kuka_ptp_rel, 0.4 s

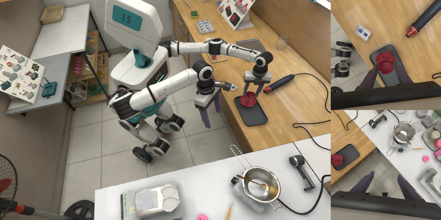R joints 136 22 -111 82 -62 88 61, 515 -116 279, 26 -4 -96, -14 -99 0, 86. L joints 92 25 -75 49 81 -103 -46, 615 257 101, 0 0 -100, 94 35 0, 58. Torso joints 204. Base. Camera 639 -584 990, -39 46 -80, 85 51 -12

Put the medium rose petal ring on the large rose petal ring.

L: PTP_REL {A1 -0.41, A2 0.30, A3 -0.23, A4 0.84, A5 -0.31, A6 0.26, A7 -1.03}
L: GRIP(53.2)
